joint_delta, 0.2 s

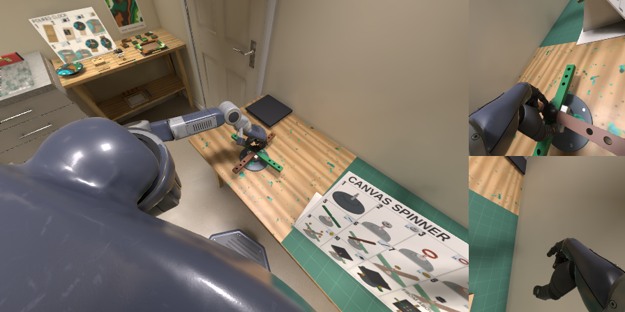R joints 64 81 -50 54 80 -79 -68, 584 -539 332, 27 -30 -92, 75 66 0, 47, tips 15 5 124, 14 89 125, 6 44 74, -10 40 66, -21 39 59. L joints 64 60 -95 92 75 -52 -25, 493 193 89, 0 0 -100, -65 76 0, 27, tips 15 -17 124, 15 -76 125, 7 -44 74, -10 -40 66, -22 -39 59. Torso joints 629. Base. Head 34 57. Camera 91 38 676, 45 30 -84, 56 -83 0

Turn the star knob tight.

R500501500499500499500501t500500500i500499500m500500500r500500500l500500499 L521459485578260490829499t499500500i500500500m500500500r500500500l500500500 B500500500
